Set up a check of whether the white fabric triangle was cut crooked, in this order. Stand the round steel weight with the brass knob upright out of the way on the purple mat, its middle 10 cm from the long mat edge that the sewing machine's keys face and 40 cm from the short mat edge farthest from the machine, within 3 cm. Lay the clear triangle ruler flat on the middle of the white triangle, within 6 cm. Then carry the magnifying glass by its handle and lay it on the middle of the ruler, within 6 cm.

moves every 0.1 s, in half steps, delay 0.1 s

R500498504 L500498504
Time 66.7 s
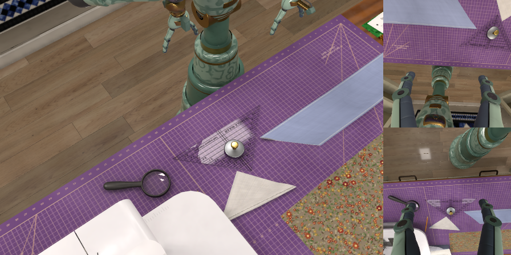C559 R491698432500600500582500558083t500451596i500549597e432668451 L559692439500600500419500442083t500550596i500451597e597660489

R500504504 L500504504
R498518504e502524496 L501518503e501530494
R499534502e503544495 L501534503e503554490
R501546503e501554494 L501546503e503564490
R500552504e500554496 L501552503e505564491
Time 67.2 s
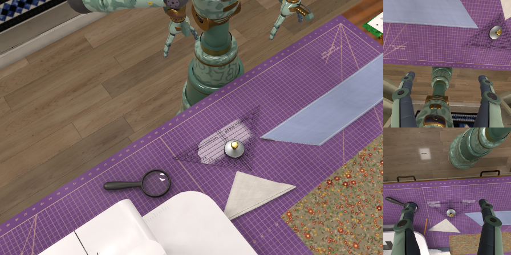C559 R491705432500600500581500558083t500450596i500549597e432676450 L559699439500600500419500442083t500550596i500451597e598669488

R500548504e501548498 L501548503e505560491
R498542504e501544498 L500542504e504554493
R498536504e501540498 L500538504e503548495
R498532504e501538498 L500532504e501544494
R500522504e504536497 L500522504e499540493
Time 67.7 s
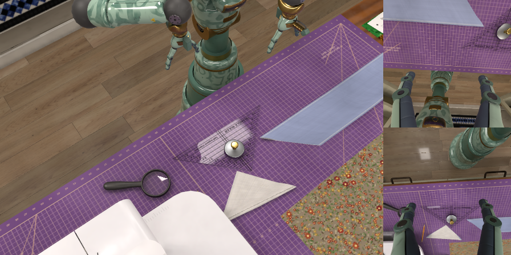C559 R491716432500600500582500558083t500450596i500549597e432687450 L559711439500600500419500442083t500550596i500451597e599684486

Re502522496 L500508504e498524495
hold
hold
hold
hold
L491512491492508498500t500495500i500505500e495496497
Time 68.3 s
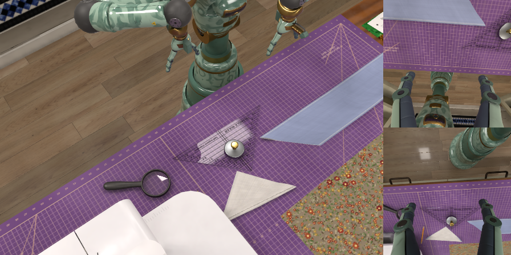C559 R491718432500600500581500558083t500450596i500549597e432689450 L559712440500600500419500442083t500550596i500451597e599686486

L480524478484514496500e488496492
R498500504 L470534467479520496500t500495500i500505500e483504485
L466542460475524496500t500491502i500513503
L465546459473526495500t500499500i500501500
L465546459473526495500t500492501i500514501
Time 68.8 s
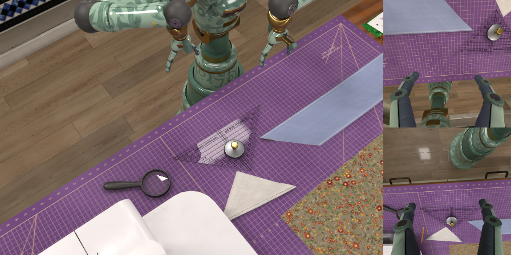C559 R491718432500600500582500558083t500450596i500549597e432689450 L552721431502599483410494456070t500541598i500460598e595689482

L465544458473526495500t500503499i500496499
L465544458474526494500i500495498
L465544458474526494500
L465546459473526495500e480538478
L465546459473526495500e478546482
